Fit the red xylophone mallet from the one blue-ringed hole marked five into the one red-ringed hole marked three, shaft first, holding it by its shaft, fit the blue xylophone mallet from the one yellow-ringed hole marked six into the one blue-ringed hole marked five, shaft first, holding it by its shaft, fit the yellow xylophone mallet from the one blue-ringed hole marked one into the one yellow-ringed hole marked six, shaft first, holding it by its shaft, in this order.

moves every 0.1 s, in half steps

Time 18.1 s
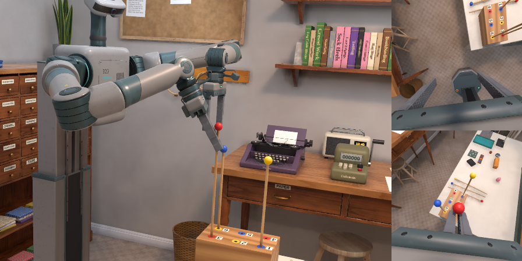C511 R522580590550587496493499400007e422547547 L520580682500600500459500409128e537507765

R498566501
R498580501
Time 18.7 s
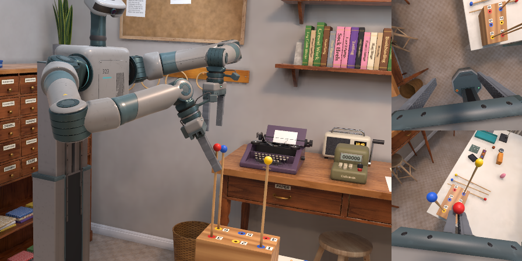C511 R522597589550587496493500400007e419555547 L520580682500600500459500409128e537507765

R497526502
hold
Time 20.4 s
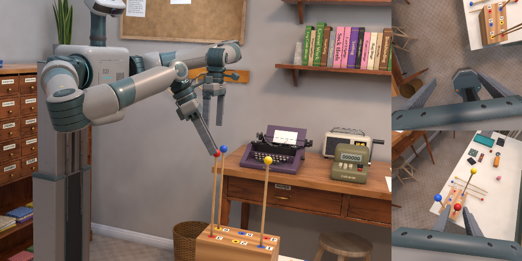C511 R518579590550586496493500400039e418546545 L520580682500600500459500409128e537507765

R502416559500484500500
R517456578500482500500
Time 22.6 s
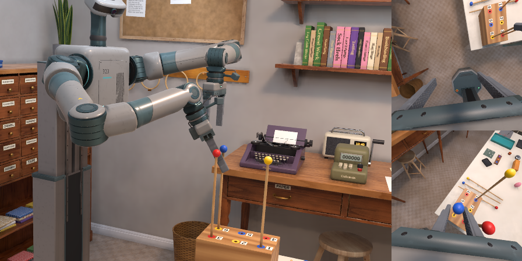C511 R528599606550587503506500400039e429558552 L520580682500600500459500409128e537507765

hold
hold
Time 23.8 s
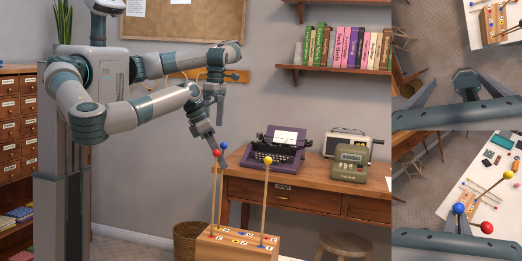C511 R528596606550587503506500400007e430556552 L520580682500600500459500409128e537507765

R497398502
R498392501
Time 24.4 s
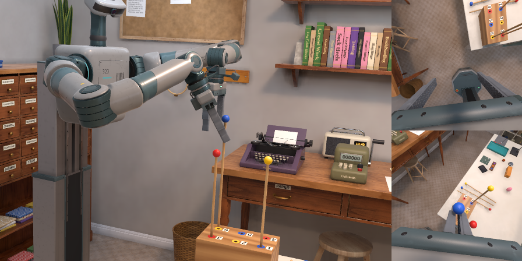C511 R528576605550587503506500400007e434544552 L520580682500600500459500409128e537507765

R554460481
R571478474
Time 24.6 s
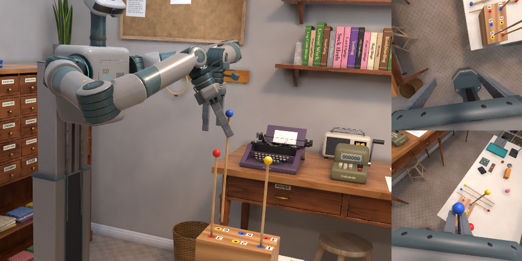C511 R531571605550587503507500400007e436542553 L520580682500600500459500409128e537507765

R578496470
R574508471
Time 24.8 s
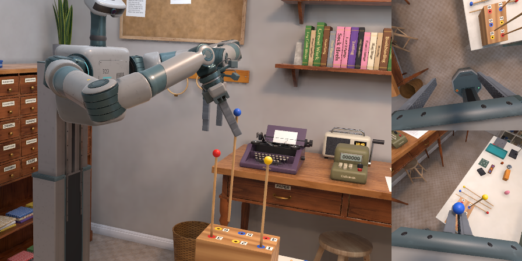C511 R538570602549587503507500400007e440541555 L520580682500600500459500409128e537507765

R559518478
R539522485
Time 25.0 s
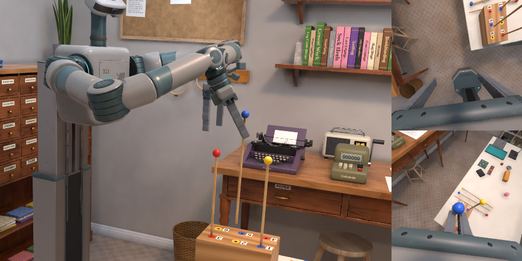C511 R543571600549587504507500400007e442541556 L520580682500600500459500409128e537507765

R520520493
hold
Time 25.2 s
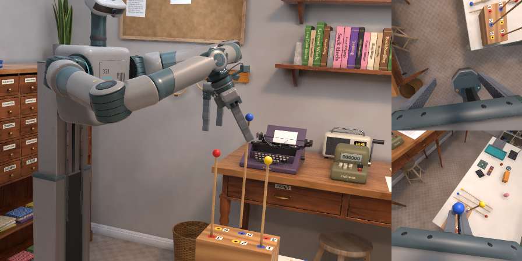C511 R546573599549587503506500400007e443542557 L520580682500600500459500409128e537507765

hold
hold
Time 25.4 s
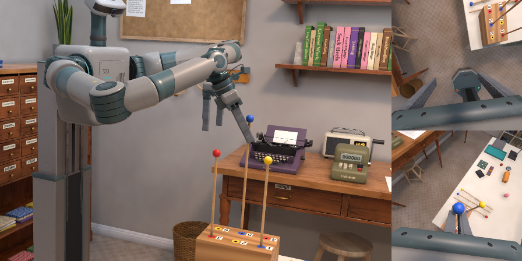C511 R547574599550587503506500400007e443543557 L520580682500600500459500409128e536507766

hold
hold
R500502500
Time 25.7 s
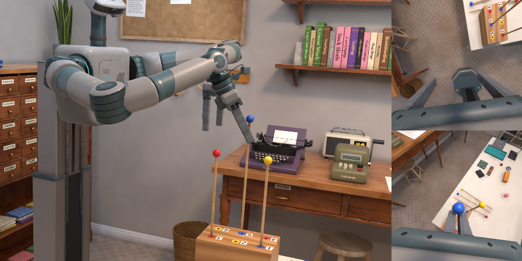C511 R547574599550587503506500400007e443543557 L520580682500600500459500409128e536507766

R501506502
R501510502
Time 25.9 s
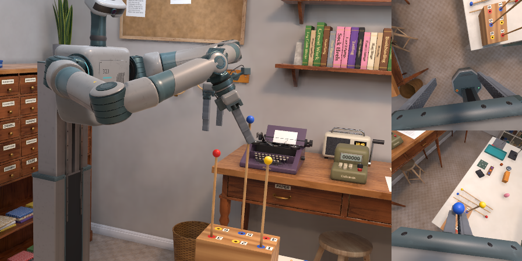C511 R547574599550587503506500400007e443543557 L520580682500600500459500409128e536507766

R500512500
R498512501
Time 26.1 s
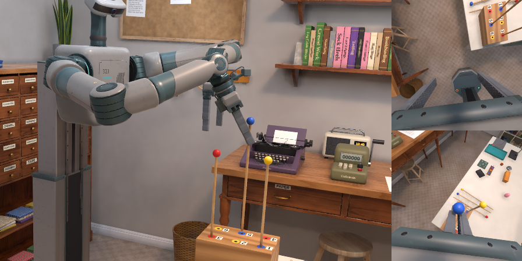C511 R547575599550587503506500400007e443543557 L520580682500600500459500409128e536507766

R498512501
R497512502
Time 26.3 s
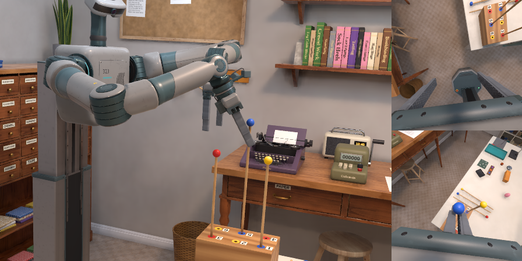C511 R547577598550587503506500400007e443544557 L520580682500600500459500409128e536507766

R498512501
R498512501
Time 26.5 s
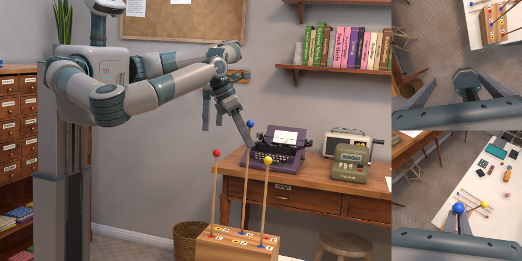C511 R547578598550587503506500400007e443545557 L520580682500600500459500409128e537507765

R498512501
hold
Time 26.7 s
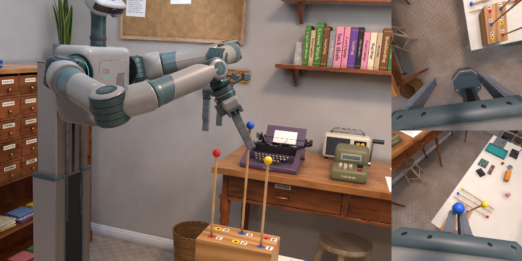C511 R547579598550587503506500400007e443545557 L520580682500600500459500409128e537507765

hold
hold
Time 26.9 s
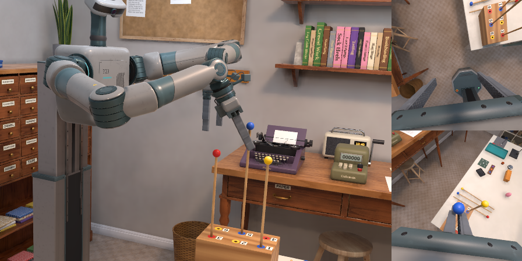C511 R547579598550587503506500400007e442546557 L520580682500600500459500409128e537507765

hold
R497518502
R497540502
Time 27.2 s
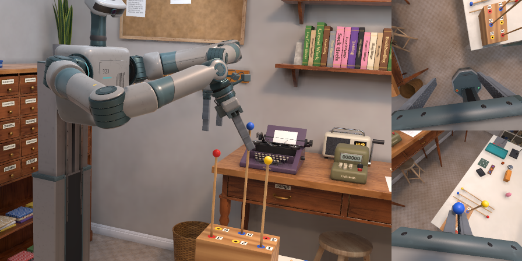C511 R547580598550587503506500400007e442546557 L520580682500600500459500409128e537507765

R497566502
R497580500
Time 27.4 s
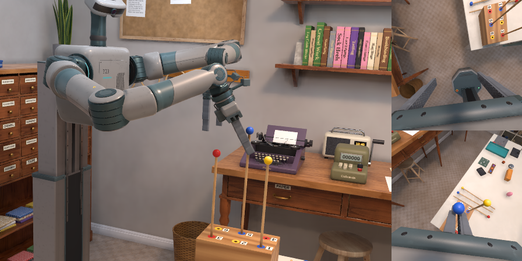C511 R547584599550587503506500400007e442548557 L520580682500600500459500409128e537507765

R497584500
R497578500
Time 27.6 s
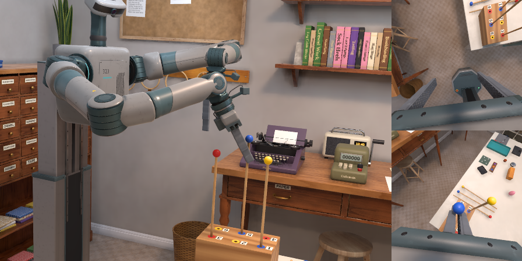C511 R547591598550587503506500400007e441552557 L520580682500600500459500409128e536507766

R497560502
R497544502
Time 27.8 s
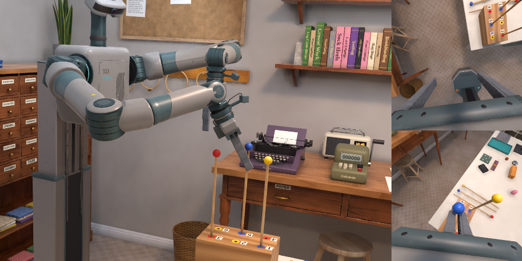C511 R547597598550587503506500400007e440555557 L520580682500600500459500409128e536507766

R498526501
hold
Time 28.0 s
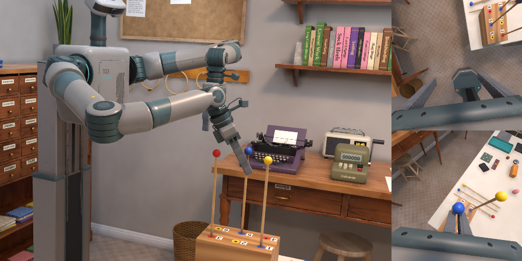C511 R547600598550587503506500400007e439556557 L520580682500600500459500409128e536507766

R498502501
hold
hold
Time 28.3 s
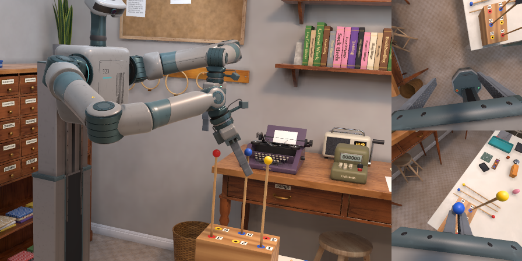C511 R547600598550587503506500400007e439556557 L520580682500600500459500409128e536507766

R498498501500500500532
hold
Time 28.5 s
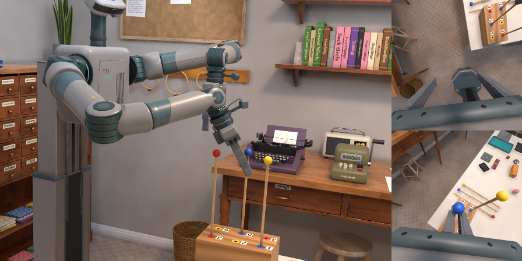C511 R547600598550587503506500400025e439557557 L520580682500600500459500409128e537507765

hold
hold
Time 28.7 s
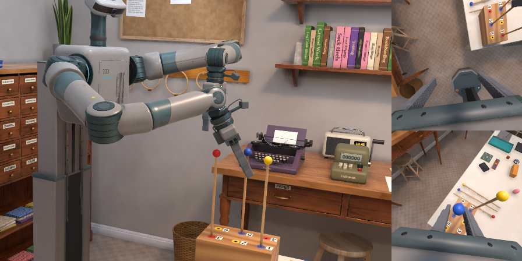C511 R547600598550587503506500400039e439557557 L520580682500600500459500409128e537507765

R496488501
R491470502
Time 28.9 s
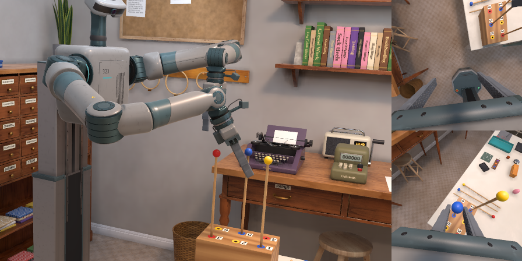C511 R547600598550587503506500400039e439556557 L520580682500600500459500409128e537507765

R486442501
R480412500
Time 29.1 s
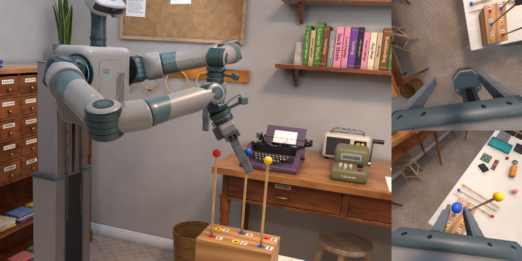C511 R546596598550587503506500400039e439555557 L520580682500600500459500409128e537507765

R476390501
R473380501e504446492
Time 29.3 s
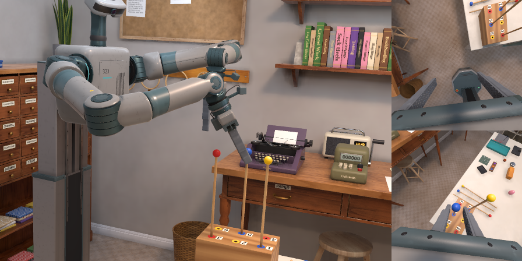C511 R545587598550587503506500400039e439551556 L520580682500600500459500409128e537507765

R478380491e505442494
R488386474e508444497
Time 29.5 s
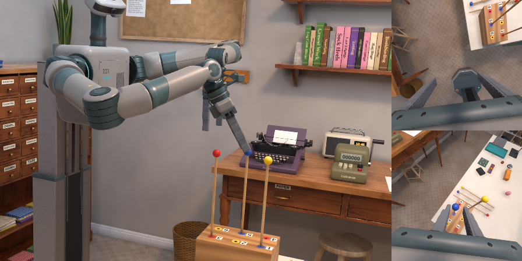C511 R543580598550586503506500400039e439546555 L520580682500600500459500409128e537507765

R507410447e506456498
R525442421
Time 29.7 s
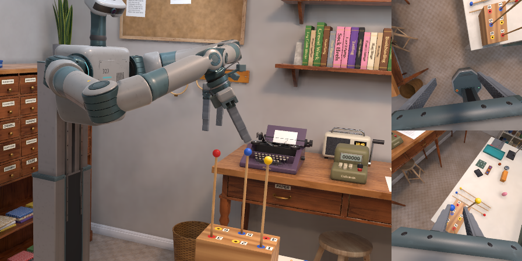C511 R544571593550587503506500400039e439542554 L520580682500600500459500409128e537507765

R539476407
R544500403
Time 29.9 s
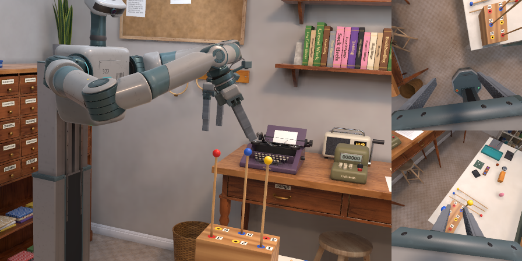C511 R547569586550587504507500400039e439541554 L520580682500600500459500409128e537507765

R541516416
R532526433
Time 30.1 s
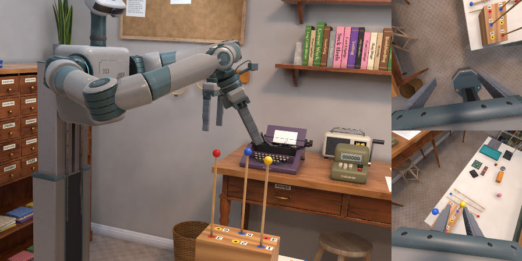C511 R550570579549587504507501400039e439540555 L520580682500600500459500409128e537507765

R520526457
R510518477
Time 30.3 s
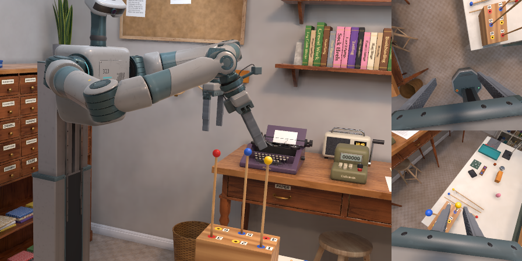C511 R552572576549587504507500400039e440541555 L520580682500600500459500409128e537507765

R503508490
hold
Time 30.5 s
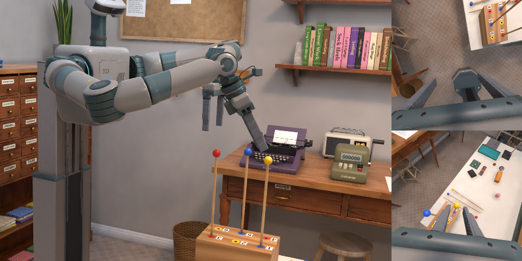C511 R552573575550587504507500400039e440542555 L520580682500600500459500409128e537507765

hold
hold
R504524502
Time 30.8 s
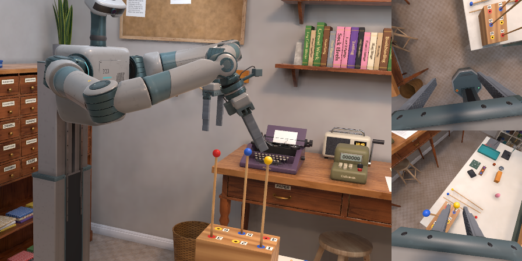C511 R552574574550587503507500400039e440542555 L520580682500600500459500409128e536507766

R512550503
R520580503
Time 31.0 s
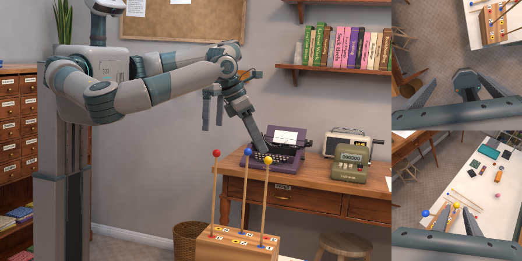C511 R553575574550587503506500400039e440543555 L520580682500600500459500409128e537507766

R525596503
R525602503
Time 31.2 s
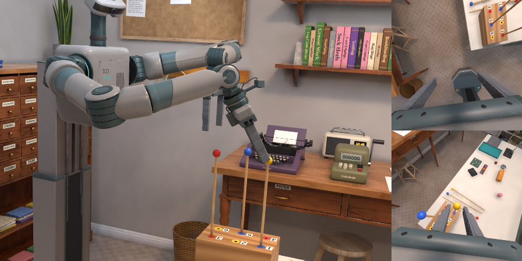C511 R555584575550587503507500400039e441547556 L520580682500600500459500409128e537507766

R522598503
R518580504
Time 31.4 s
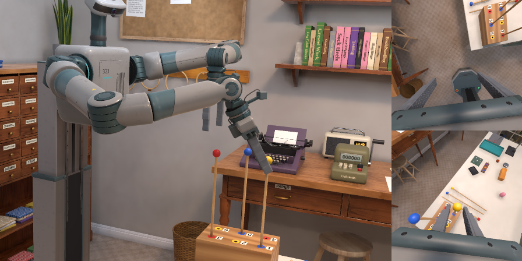C511 R557592575549587503506500400039e441550557 L520580682500600500459500409128e537507766

R514560505
R507538502
